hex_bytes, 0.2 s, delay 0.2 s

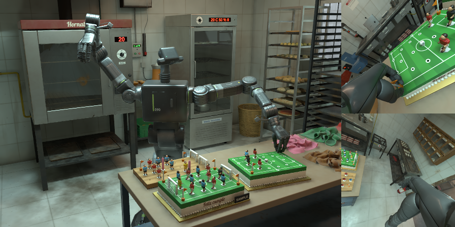R -416 165 1684, 0 100 0, -12 0 -99, 96, tips 15 -12 123, 21 106 124, 4 106 125, -13 107 122, -28 104 102. L 588 673 1658, 4 100 4, -36 -2 93, 6, tips 15 -35 124, 24 -54 125, 6 -56 125, -10 -43 56, -22 -42 51. Base. Camera 756, 0 26 96, 100 1 0

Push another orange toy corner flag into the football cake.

8008008008008008000008008008008008008008008008008008008008008008007FB8027FC800800800E4A8008238038017E87FB8017E47FA800800800800800800800800800
